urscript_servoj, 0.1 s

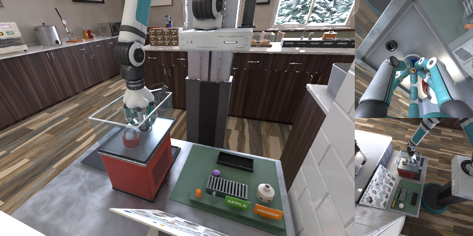R joints 14 46 107 -1 28 -7, 537 -121 234, -3 -1 -100, 99 -10 -3, 16, tips 0 -17 145, 16 -5 144, 9 12 144, -9 12 144, -16 -6 144. Torso joints 847. Base. Camera 976 197 576, -79 -32 -53, -35 93 -4
servoj([0.2434, 0.8058, 1.8732, -0.0261, 0.4852, -0.1181])
rq_move(229)
set_thumb([0.000, -0.017, 0.145])
set_index([0.016, -0.005, 0.144])
set_middle([0.009, 0.012, 0.144])
set_ring([-0.009, 0.012, 0.144])
set_little([-0.016, -0.006, 0.144])
set_torso([0.847])
set_base([0.000, 0.000, 0.0000])

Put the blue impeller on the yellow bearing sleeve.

servoj([0.2450, 0.8178, 1.8683, -0.0263, 0.4772, -0.1193])
rq_move(253)
set_thumb([0.000, -0.009, 0.140])
set_index([0.002, -0.001, 0.136])
set_middle([0.003, 0.002, 0.138])
set_ring([-0.002, 0.001, 0.137])
set_little([-0.001, -0.002, 0.135])
set_base([0.000, 0.000, 0.0001])
